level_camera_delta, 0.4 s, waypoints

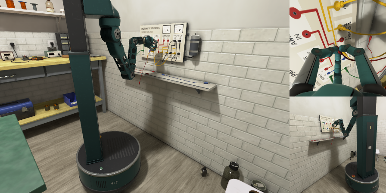R 94 82 1420, 58 42 70, -71 68 18, 6, tips 0 -7 149, 11 6 152, -12 7 152. Base. Camera 1133, 0 37 93, 100 -1 0

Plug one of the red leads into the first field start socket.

R508526500481461504494t500502499i489494494m510494495 B500500500
